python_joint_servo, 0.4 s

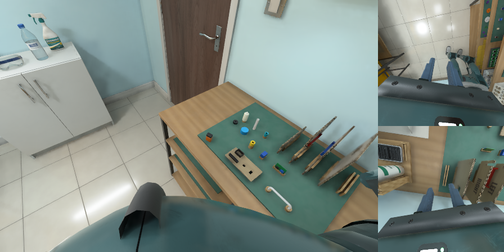R joints 66 110 -77 82 102 -88 17, 207 -664 271, -9 9 -99, 71 71 0, 38. L joints 144 82 -117 125 111 -108 44, 308 350 415, 0 0 -100, 0 -100 0, 31. Torso joints 487. Base. Head -12 48. Camera 106 -16 633, 65 -14 -74, -21 -98 0
right.servo_j([1.144, 1.917, -1.351, 1.430, 1.777, -1.536, 0.299])
right.gripper.move(0.038)
left.servo_j([2.512, 1.437, -2.038, 2.180, 1.939, -1.885, 0.773])
left.gripper.move(0.031)
torso.move(0.487)
base.move(0.000, 0.000, 0.000)
head.move(-0.209, 0.839)

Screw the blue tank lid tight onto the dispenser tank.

right.servo_j([1.140, 1.895, -1.326, 1.528, 1.756, -1.528, 0.320])
right.gripper.move(0.048)
